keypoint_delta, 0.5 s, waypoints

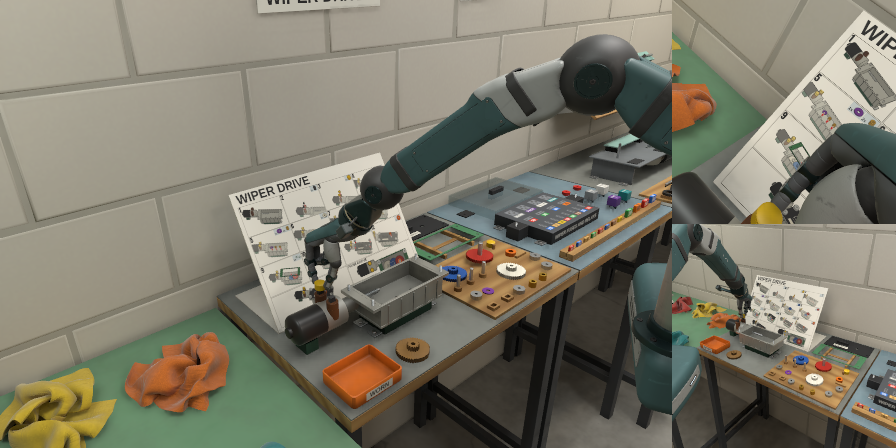R -51 500 839, -11 99 -12, -75 0 66, 9, tips 16 29 124, 15 61 126, 7 45 64. Base. Camera 1472, -2 41 91, 100 4 0

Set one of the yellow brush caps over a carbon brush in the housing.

R499512500494500506507500495t500508498i501492498m500500500 B500500500
